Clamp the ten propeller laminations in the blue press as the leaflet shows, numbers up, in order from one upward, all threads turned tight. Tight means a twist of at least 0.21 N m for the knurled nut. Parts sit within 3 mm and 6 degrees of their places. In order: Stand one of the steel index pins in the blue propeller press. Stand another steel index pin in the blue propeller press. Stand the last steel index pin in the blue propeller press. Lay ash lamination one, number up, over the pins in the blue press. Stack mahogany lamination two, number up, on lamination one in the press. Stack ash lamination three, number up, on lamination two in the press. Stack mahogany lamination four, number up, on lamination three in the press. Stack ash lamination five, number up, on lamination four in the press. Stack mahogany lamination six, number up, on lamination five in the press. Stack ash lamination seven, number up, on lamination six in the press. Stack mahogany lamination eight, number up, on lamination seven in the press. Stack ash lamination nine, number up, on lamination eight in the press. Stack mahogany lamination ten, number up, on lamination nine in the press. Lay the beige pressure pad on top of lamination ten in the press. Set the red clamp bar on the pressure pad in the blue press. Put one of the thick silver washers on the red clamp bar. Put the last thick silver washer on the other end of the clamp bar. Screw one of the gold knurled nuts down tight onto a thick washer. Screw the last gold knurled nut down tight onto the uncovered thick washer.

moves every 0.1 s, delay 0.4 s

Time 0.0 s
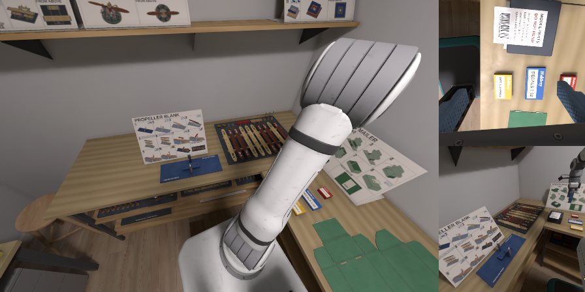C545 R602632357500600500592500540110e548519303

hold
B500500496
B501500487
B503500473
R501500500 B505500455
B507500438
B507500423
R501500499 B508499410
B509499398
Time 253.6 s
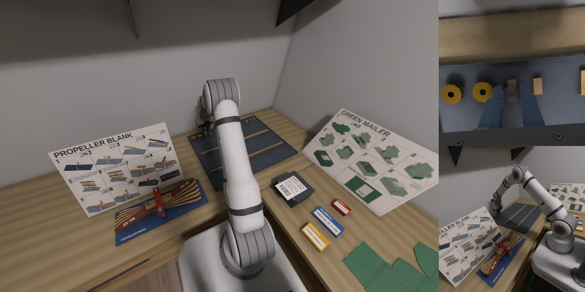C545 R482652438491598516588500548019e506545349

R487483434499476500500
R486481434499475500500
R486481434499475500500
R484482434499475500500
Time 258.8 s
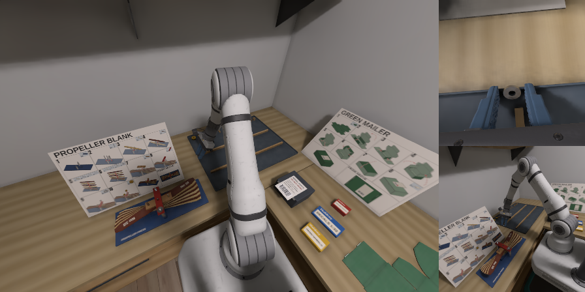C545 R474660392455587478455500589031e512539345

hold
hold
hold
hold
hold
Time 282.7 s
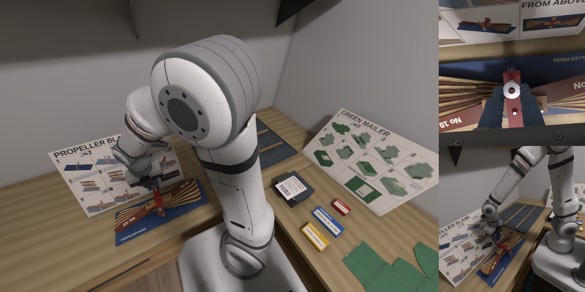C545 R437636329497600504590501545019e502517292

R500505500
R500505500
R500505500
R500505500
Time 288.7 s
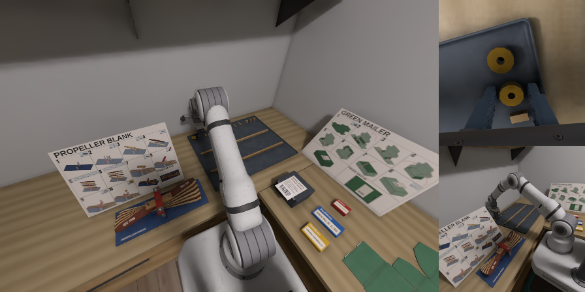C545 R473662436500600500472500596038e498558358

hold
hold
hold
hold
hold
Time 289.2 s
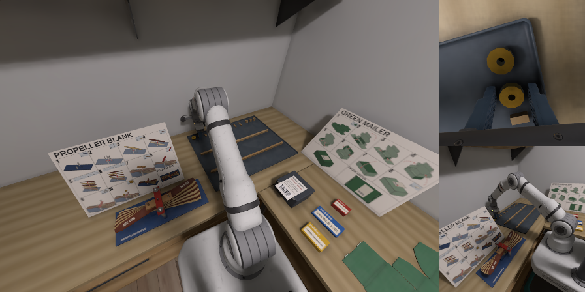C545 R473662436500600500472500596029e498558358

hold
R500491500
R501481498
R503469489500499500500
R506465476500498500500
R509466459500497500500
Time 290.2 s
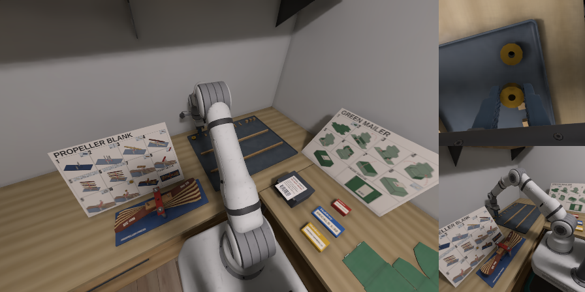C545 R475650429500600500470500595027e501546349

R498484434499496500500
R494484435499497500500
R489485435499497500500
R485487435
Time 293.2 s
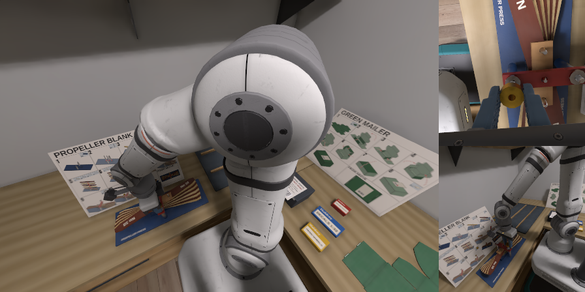C545 R448636309498600501456499590027e513514284

R500505500
R500506500
R500505500
R500505500
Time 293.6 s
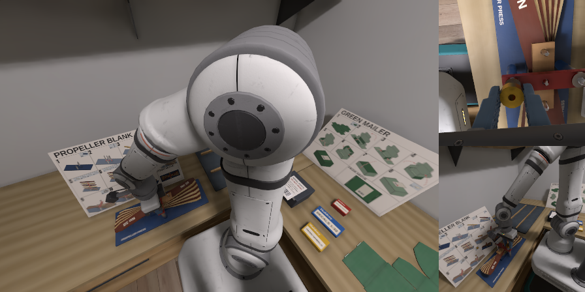C545 R448637309498600501456498590027e512515284

R500500500
hold
hold
hold
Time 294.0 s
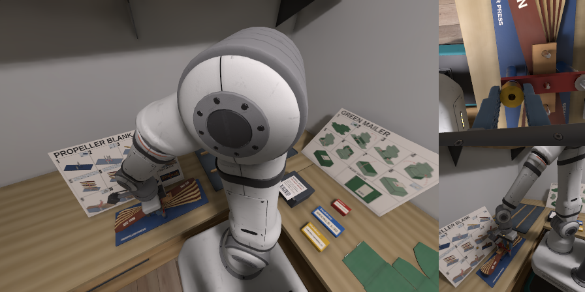C545 R447639309498600501456499590027e510515285

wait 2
R500500500500504500500
R500500500499523500500
R500500500499544500500
R500500500499556500500
R500500500499558500500
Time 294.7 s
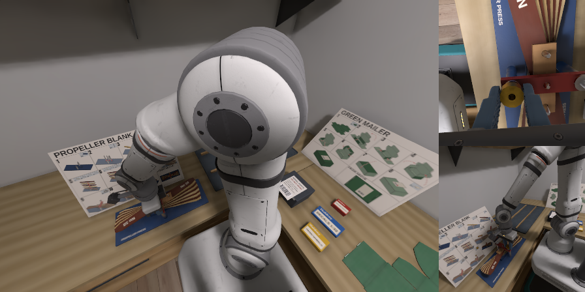C545 R447639309498600501457499590027e510515285

R500500500499559500500
R500500500499559500500
R500500500499559501500
R500500500498559501500
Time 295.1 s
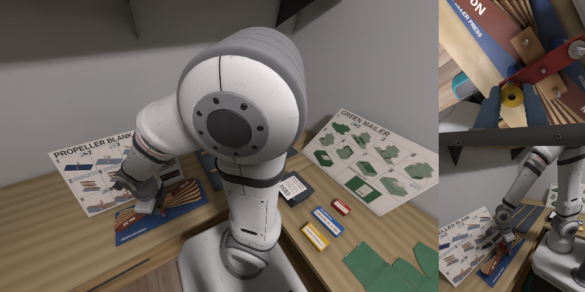C545 R447639309498600501523499597026e510515285

R500500500498559501500
R500500500499559501500
R500500500499559501500
R500500500499559501500
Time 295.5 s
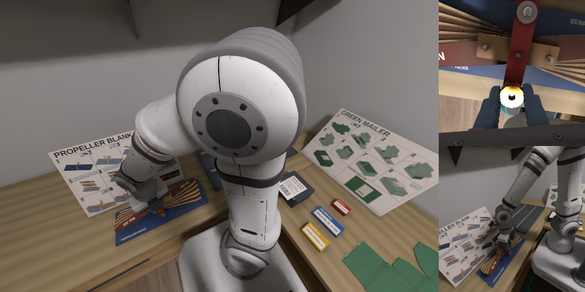C545 R448639309499600501587500550026e510515285

R500500500499559501500
R500500500499559501500
R500500500499560501500
R500500500499560501500
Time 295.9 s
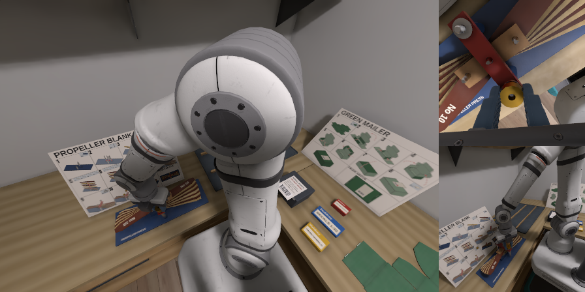C545 R448639309499600501596501471026e510515285

R500500500499559501500
R500500500499555501500
R500500500499536501500
R500500500500516501500
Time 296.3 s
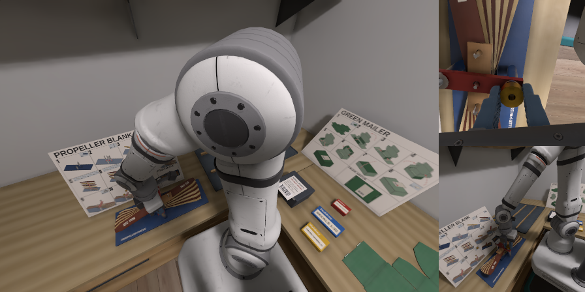C545 R448639309499600501544501410026e510515285

hold
hold
hold
R500500500500499500510
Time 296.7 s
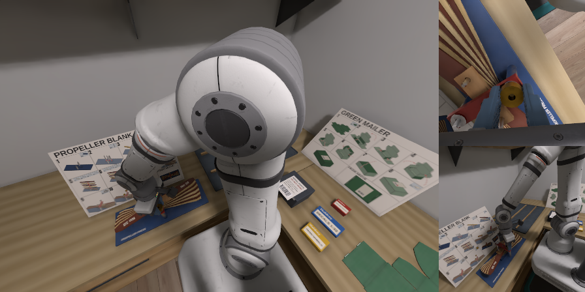C545 R448639309499600501493501400026e510515285

hold
hold
hold
R500500500500488500500
R500500500500465500500
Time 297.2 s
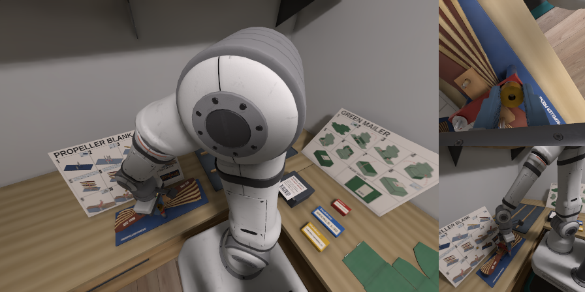C545 R448640309499600501493501400033e510515285

R500500500500446500500
R500499500501439500500
R500499500501438500500
R500500500501438500500
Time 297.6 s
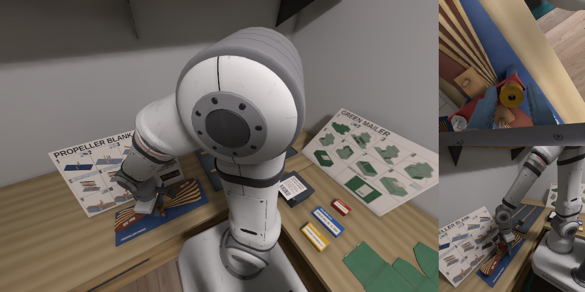C545 R447640309499600501504501400036e510515285

R500500500501438500500
R500500500501438500500
R500500500501438500500
R500500500500438500500
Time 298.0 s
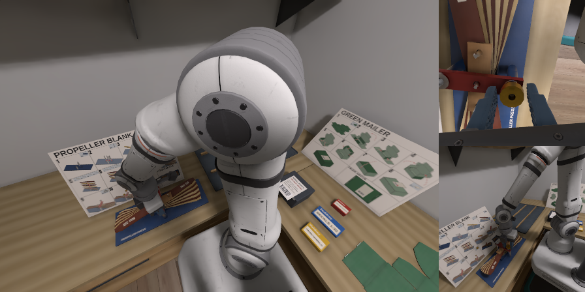C545 R447639309498600501577502436036e510515285

R500500500501438499500
R500500500501438499500
R500500500501438500500
R500500500500438500500
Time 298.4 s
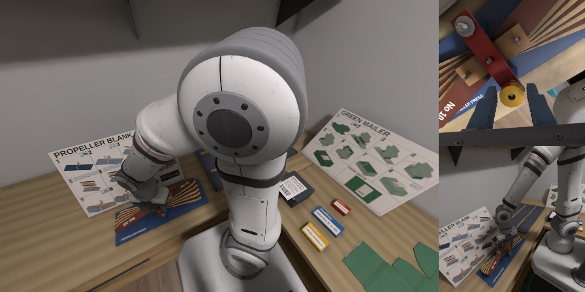C545 R447640309498600501599502516036e510515285

R501500500501438500500
R500500500501438500500
R500499500501438500500
R500499500501438500500
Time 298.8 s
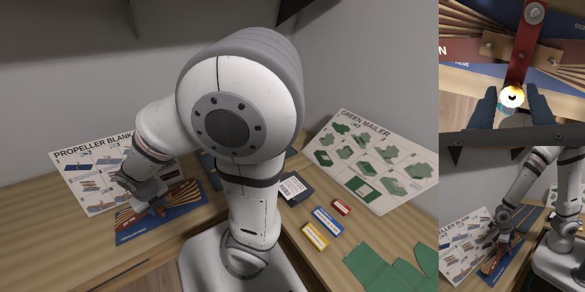C545 R447640309498600500553501585036e510515285

R500500500501438500500
R500500500501438500500
R500500500501438500500
R500500500501438500500
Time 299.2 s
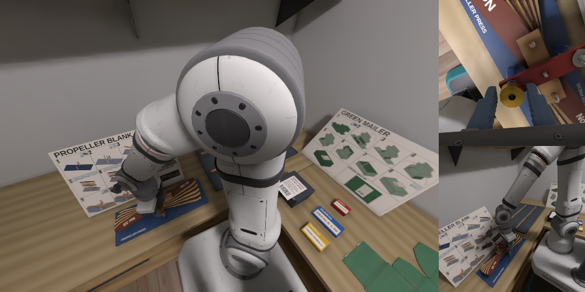C545 R448639309498600500460499592036e510515285

R500500500501451500464
R500500500501474500500
R500500500500492500500
hold
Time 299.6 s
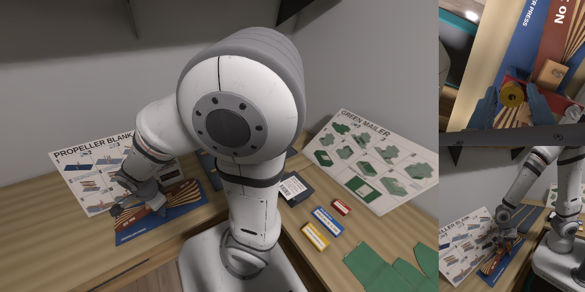C545 R448639309498600500408498540036e510515285

hold
hold
R500500500500513500500
R500500500499536500500
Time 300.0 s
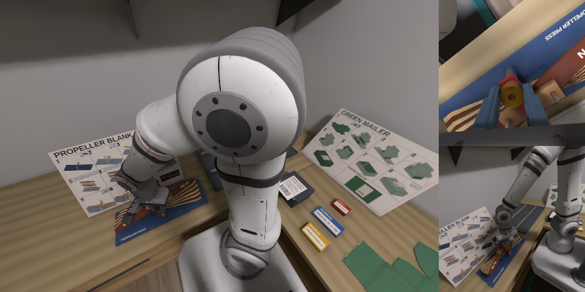C545 R447640309498600500400498507026e510515285

R500500500499554500500
R500500500499561500500
R500500500499561500500
R500500500499562501500
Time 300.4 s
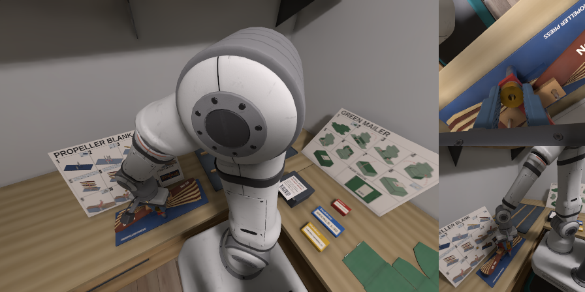C545 R447640309498600501404498527026e510515285

R500500500499562501500
R500500500499562501500
R500500500498562501500
R500500500498562501500
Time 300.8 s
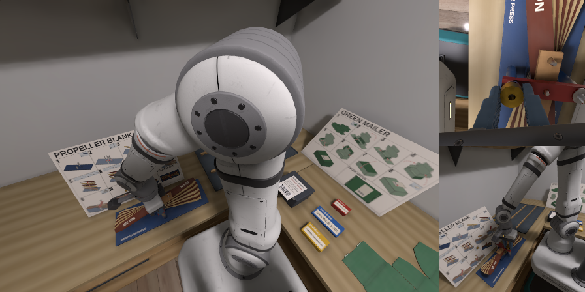C545 R448640309499600501456498590026e510515285

R500500500498562501500
R500500500498562500500
R500500500498562501500
R500500500499562501500
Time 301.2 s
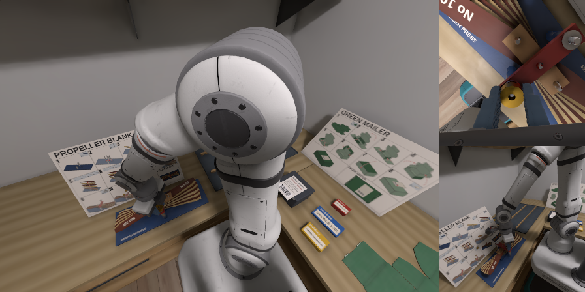C545 R447640309498600501539500592026e510515285

R500500500499562501500
R500500500499562501500
R500500500499562501500
R500500500499562501500
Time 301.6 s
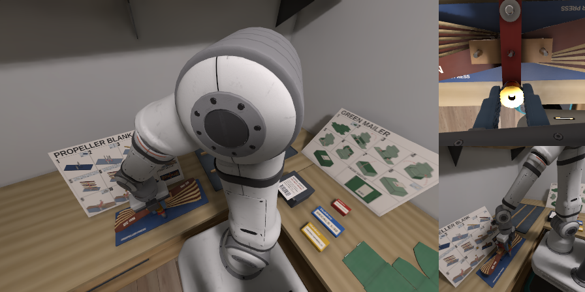C545 R448640309499600501595501531026e510515285

R500500500499562501500
R500500500499562501500
R500500500499562501500
R500500500499562501500
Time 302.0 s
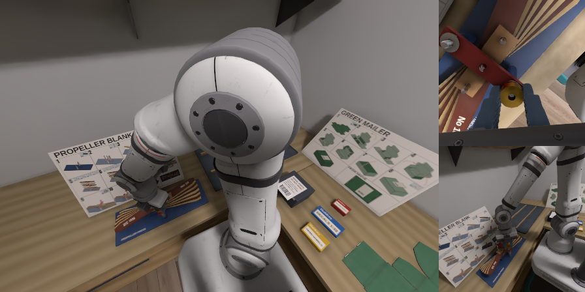C545 R448640309499600501586501448026e509515285

R500500500499549501500
R500500500500526501500
R500500500500508501500
hold
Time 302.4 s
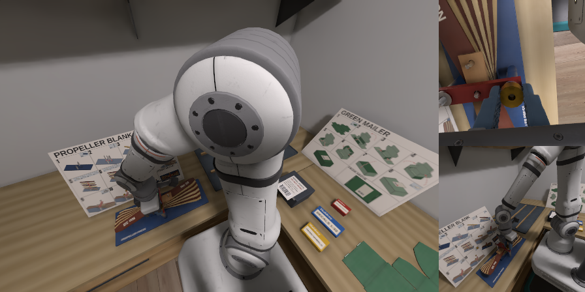C545 R448640309499600501517501401026e509515285

hold
R500500500500500501510
hold
hold
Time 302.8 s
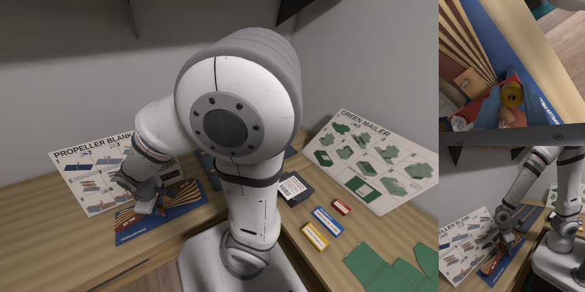C545 R448640309499600501494501400026e509515285

hold
hold
hold
R500500500500487500500
R500500500500464500500
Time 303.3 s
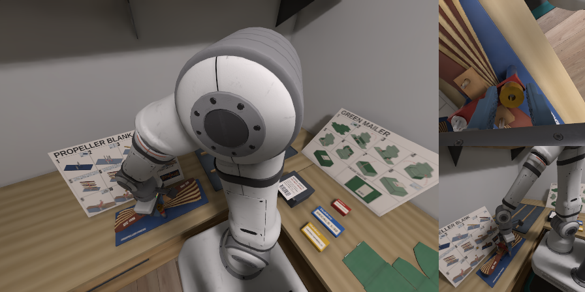C545 R447640309498600501494501400036e510515285

R500500500501446500500
R500499500501439500500
R500499500501438500500
R500500500501438499500
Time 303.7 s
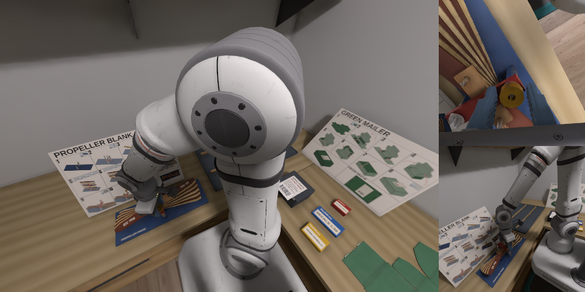C545 R447640309498600500514501401036e510515285

R500500500501438500500
R500500500501438500500
R500500500501438500500
R500500500501438499500
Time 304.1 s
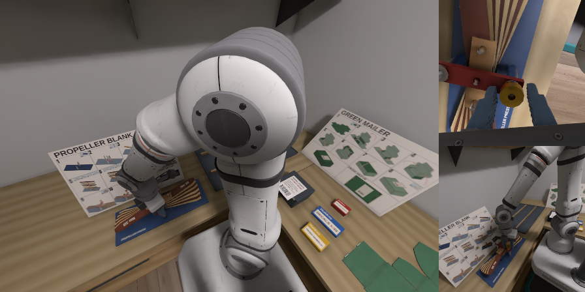C545 R447640309498600501589502455036e510515285

R500500500501438499500
R500500500501438500500
R500500500501438500500
R500500500501438500500
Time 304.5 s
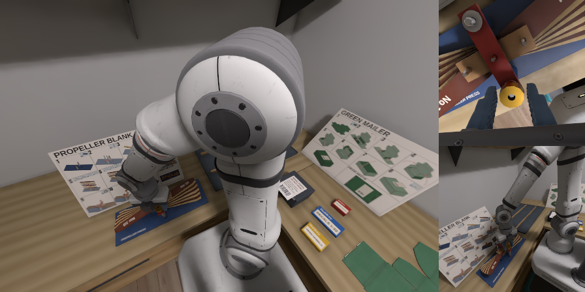C545 R447640309498600501596501527036e510515285

R500499500501438500500
R501500500501438500500
R501500500501438499500
R500500500501438499500
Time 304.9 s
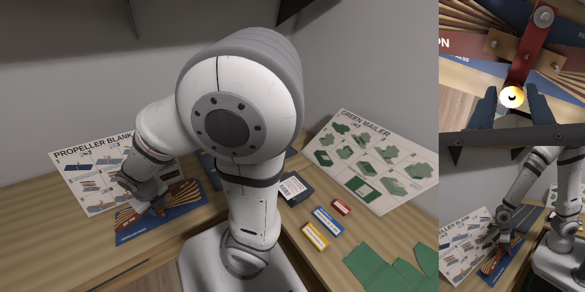C545 R447640309498600501542500591036e510515285

R499499500501438500500
R500500500501438500500
R500500500501438500500
R500500500501438500500
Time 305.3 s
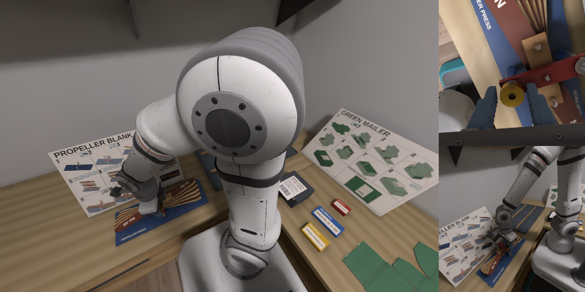C545 R448640309499600501459499591036e510515285

R500500500500451500464
R501500500500474500500
R500500500500492500500
hold
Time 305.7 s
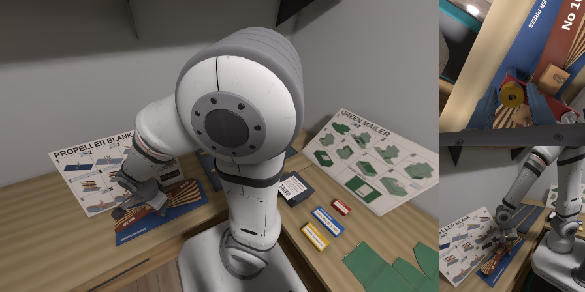C545 R447640309498600500404498529036e510515285

hold
hold
R500500500500513500500
R500500500500536500500
